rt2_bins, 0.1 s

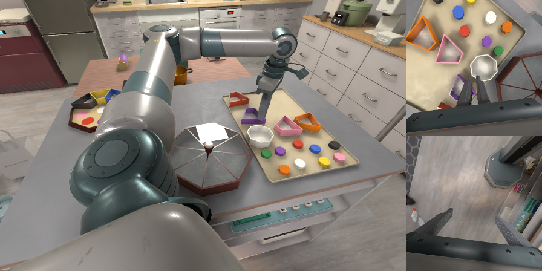R 438 -395 294, 0 0 -100, 0 100 0, 128. L 555 469 91, 0 0 -100, -88 -48 0, 12. Base. Head 62 44. Camera 93 72 535, 33 63 -70, 88 -47 0

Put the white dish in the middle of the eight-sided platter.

0 128 128 128 128 128 128 0 129 127 122 128 128 128 230 128 128 128 128 128
